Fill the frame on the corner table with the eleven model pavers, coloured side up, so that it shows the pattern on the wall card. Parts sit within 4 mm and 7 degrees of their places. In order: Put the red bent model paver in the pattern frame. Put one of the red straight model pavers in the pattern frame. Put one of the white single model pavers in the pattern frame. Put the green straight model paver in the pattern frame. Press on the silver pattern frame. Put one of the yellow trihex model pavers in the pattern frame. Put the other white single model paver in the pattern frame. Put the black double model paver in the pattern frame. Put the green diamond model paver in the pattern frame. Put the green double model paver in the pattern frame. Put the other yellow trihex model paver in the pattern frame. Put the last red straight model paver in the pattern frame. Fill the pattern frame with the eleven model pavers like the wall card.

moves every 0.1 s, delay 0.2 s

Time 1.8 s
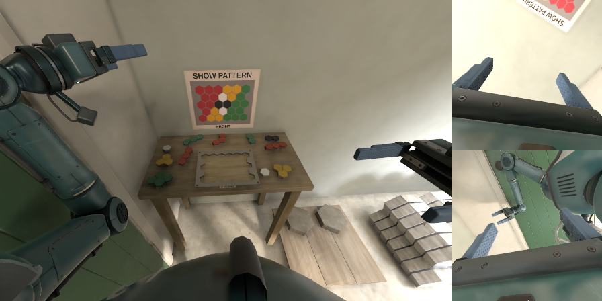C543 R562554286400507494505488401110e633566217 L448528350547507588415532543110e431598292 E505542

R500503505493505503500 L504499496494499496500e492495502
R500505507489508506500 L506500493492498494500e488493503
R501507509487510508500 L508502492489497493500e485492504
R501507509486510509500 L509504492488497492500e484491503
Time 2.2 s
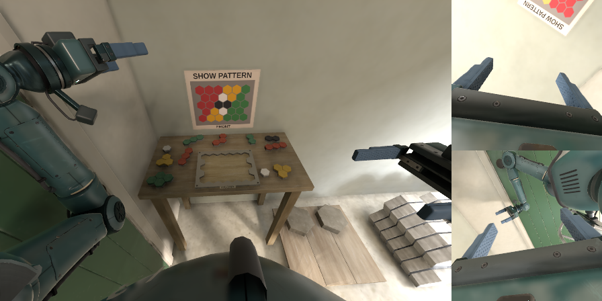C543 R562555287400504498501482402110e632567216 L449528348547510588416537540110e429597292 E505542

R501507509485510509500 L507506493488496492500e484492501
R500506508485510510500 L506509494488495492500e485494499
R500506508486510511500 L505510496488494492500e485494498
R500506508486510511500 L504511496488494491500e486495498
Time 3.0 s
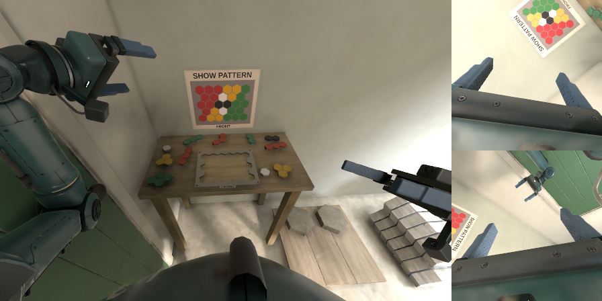C543 R562560294407480530487442419110e625577204 L454535344538529588425565511110e417592292 E505542

R495497497503498497500 L496502499500500499500 B500500500
L497503500499500499500
hold
hold
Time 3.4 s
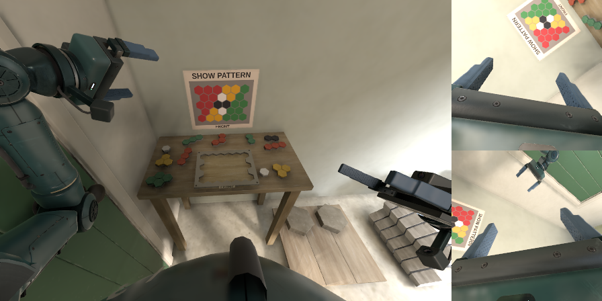C543 R562561295409477535487437424110e622580200 L455536344538531587427568507110e415591292 E505542

hold
L497501500
Le508502502
Le513503504
Le514503504
L502499500
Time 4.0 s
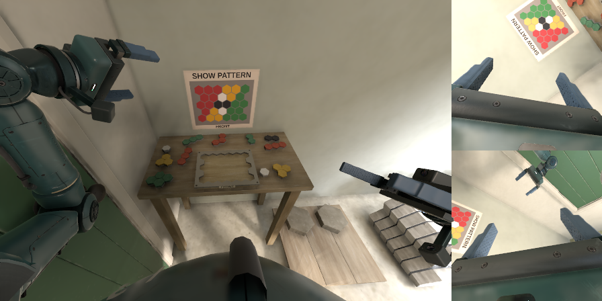C543 R562560295409477534487438423110e624579202 L455537344538532587427568507110e417592292 E505542

hold
hold
hold
hold
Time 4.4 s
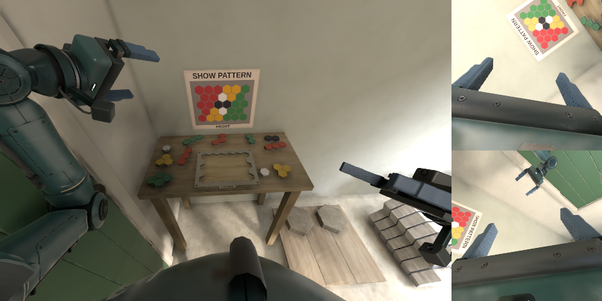C543 R562560295409477534487438423110e624579202 L455537344538532587427568507110e420592293 E505542

B502495500
B506488500
B510480500
B513474500
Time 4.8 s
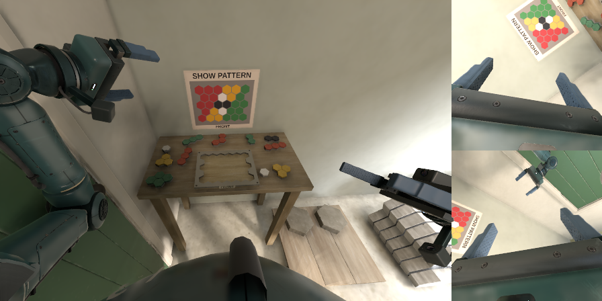C543 R562560295409478534487438423110e624579202 L455537344538532587427568507110e421592293 E505542

B515470500
B516467500
B517466500
B516468500
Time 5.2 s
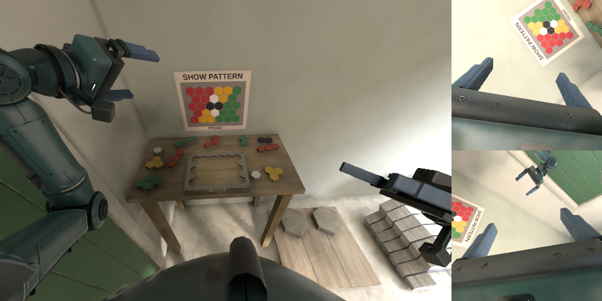C543 R562560295409477534487438423110e622579201 L455537344538532587427568507110e419592292 E505542

B514472501
B511478501
B508484500
B504492499
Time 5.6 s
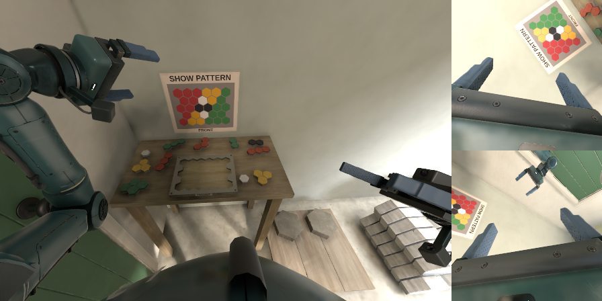C544 R562560295409477534487437423110e622579201 L455537344538532587427568507110e419592293 E505542

hold
hold
hold
hold
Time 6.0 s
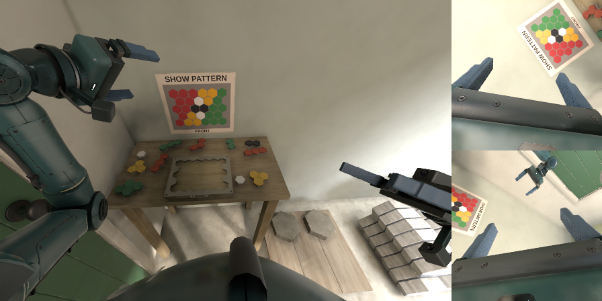C543 R562560295409477534487438423110e624579202 L455537344538532587427568507110e420592293 E505542

hold
hold
R500502502497502503500 L500503499498499498500e498500499
R501505504494504506500 L501506499495497496500e495500498
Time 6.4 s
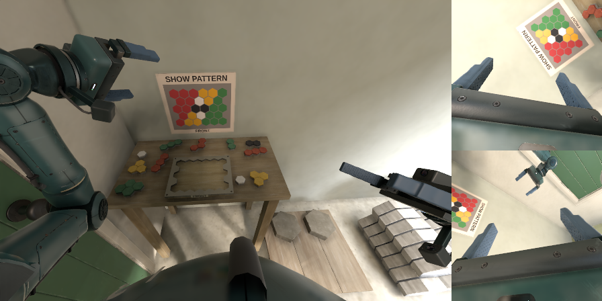C543 R562560295409477534487438423110e624579202 L455537344538532587427568507110e420592293 E505542

R501509507491506509500 L502511499493494493500e492500496
R501512509488507511500 L502514498491493491500e490500495
R502513510487508512500 L502516498490492491500e489500495
R503513511486509512500 L502517498490491491500e489499494
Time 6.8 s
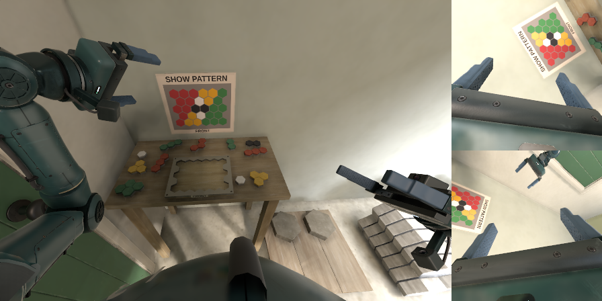C543 R562563297413472542489429430110e622581200 L456540343535536586432573498110e419592292 E505542

R504513512485509512500 L501517499490491490500e489500493
R504514512485509511500 L500517499491491490500e489500493
R504514512485509511500 L500517499491491490500e489500494
R504514513485509510500 L500516499492490490500e490500494
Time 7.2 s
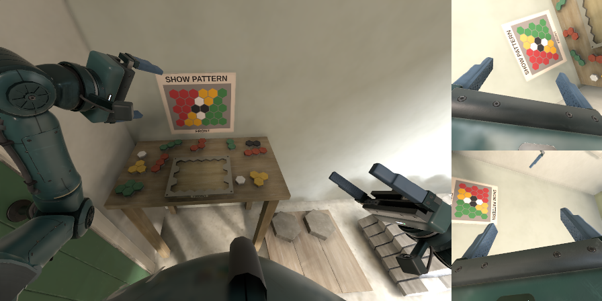C543 R564569301425468558495415447110e618584196 L456547343530543585444580479110e414593290 E505542

R505515513485509510500 L501516499492490490500e491500494
R505516512485509510500 L501516500493490490500e491500494
R505517512484508510500 L500516500493490490500e491500494
R505517512484508510500 L500515500493489489500e491499494
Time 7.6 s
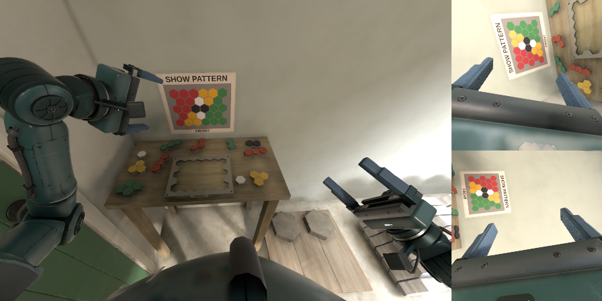C543 R566575307438472573503406466110e615586193 L457553342525549583460584462110e410593287 E505542

R505517511484507510500 L501515499494489489500e492499494
R504517510484507511500 L501515499494489490500e492499495
R504518510484507511500 L501515500494489489500e493499495
R504518510484508510500 L501514500494490489500e494498496
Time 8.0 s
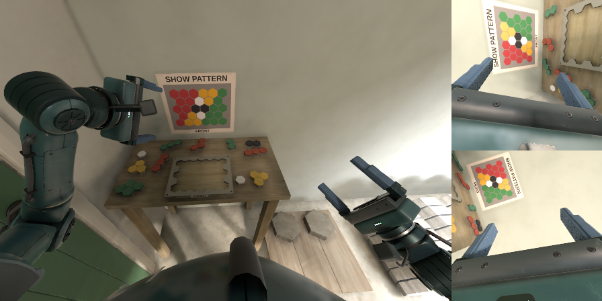C543 R568582311450482585515402488110e614587192 L457560342520554582480584450110e406592285 E505542

R504518509484507510500 L501515500495490489500e495500495
R503518508484507511500 L502514499495489490500e501504497
R503518508484507511500 L502515499494489490500e508508498
R502518507484507511500 L503515499494489489500
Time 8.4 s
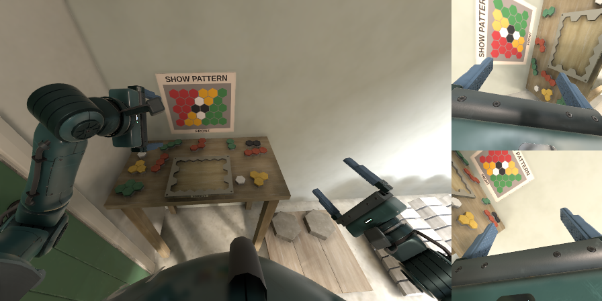C543 R569589315461495592530405508110e613588193 L457566342516557580502581442110e404592283 E505542

R502518506485507510500 L502515499494489489500
R501518506485507511500 L502515498494489490500
R501518506484507511500 L502516498494489490500
R501518506484508511500 L503517497494489490500
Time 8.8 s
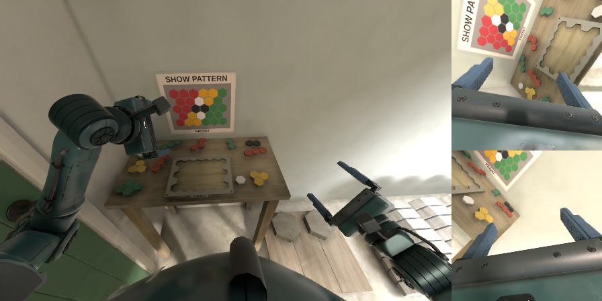C543 R570597318471511595546415524110e612591195 L458572341513562577524574437110e408596282 E505542

R502517505485508511500 L503518497494489490500
R501516504485508511500 L503519497493490490500
R501516504485508511500 L503520496493490490500
R501516504485509511500 L503519496493489490500
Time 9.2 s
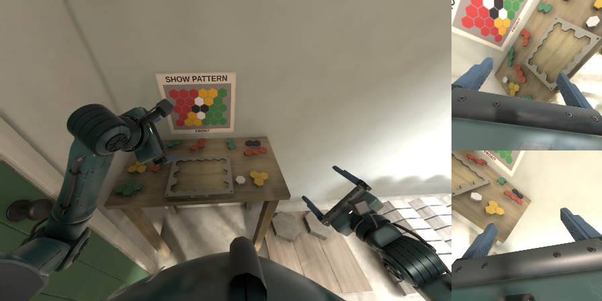C543 R571604320478527594563430535110e611595199 L459579340510567573544563436110e413601280 E505542

R501515504485509510500 L504520495492489491500
R501515504485510510460 L504522494492489491460
R502515504486510510460 L504524494492489491460
R502515503486511510460 L504524494492489491460
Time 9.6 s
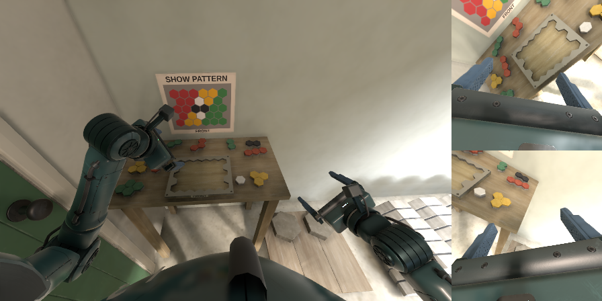C543 R571611322485544588577449539110e608600204 L461588338509574567562549438110e418606276 E505542

R502514503486511510460 L504525494491489492460
R501514504486512510463 L504527494491489492463
R501514504487512509500 L503530495492489492500
R501515504487512508500 L503532496493489492500
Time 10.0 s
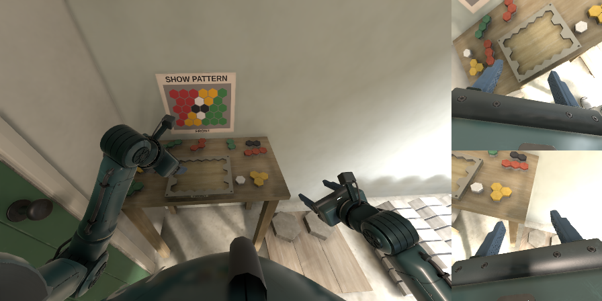C543 R572617324490559580589469533074e603606211 L462598336508580559576533444074e423611271 E505542

R501515503486512508500 L502536498494488491500
R500516503486512508500 L501539500495488491500
R498516502486513508500 L500543502497489490500e509512467
R496516502486512507500 L499544502498490489500
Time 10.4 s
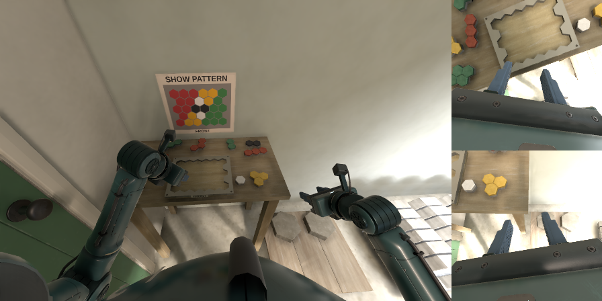C543 R572623325495573568597486521051e597612220 L463612335509585552588517456051e426616262 E505542

R495514501488510506500 L497536500498492490500
R496511501491507504500 L497524498499495492500
R498506500 L498512498
R500502500499501501500 L499505499500499498500
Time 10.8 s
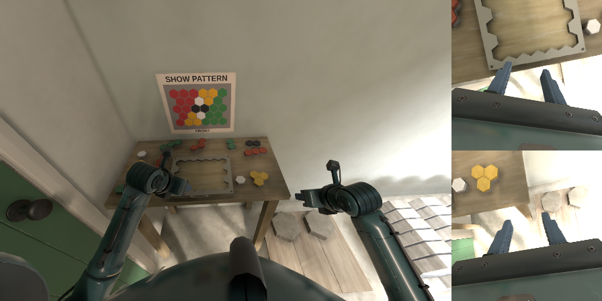C543 R571629326498584555600499507051e591615229 L462628335515585550594503467051e429619249 E505542

hold
R500500500
B501500501
B507501508
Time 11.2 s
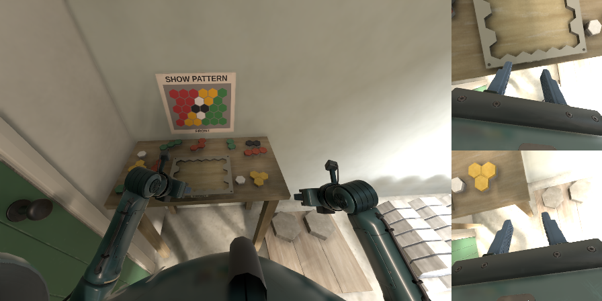C543 R570630326497585553600500505051e590616231 L462630335517585551595500469051e429620246 E505542

B520504522
B535507539
B548509553
L500501502 B556511563
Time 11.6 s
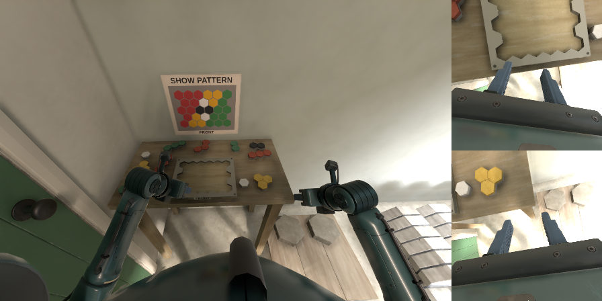C543 R570630326497584553600500505051e590616229 L462630335517584551595500469051e429620246 E505542

B561512569
B561512569
B558512566
B550510557
